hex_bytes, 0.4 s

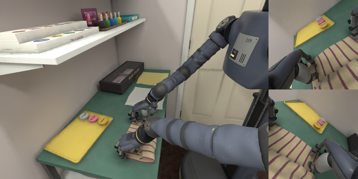R -3 545 591, -2 100 -7, -97 -1 24, 30, tips 15 30 124, 21 62 125, 4 89 125, -13 59 122, -28 63 110. L -46 546 410, 1 100 7, 97 1 -24, 29, tips 15 -30 125, 21 -59 125, 4 -88 125, -13 -59 122, -28 -62 110. Base. Camera 1021, -3 50 87, 100 6 0

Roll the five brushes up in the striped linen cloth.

8007D1801800800800C8280183C8008007B68017FF8297FE7FF7B380180A7A18018008347FA800800800EDC7FF7B88038008588028077D27FE8008548017FE85C801800800800
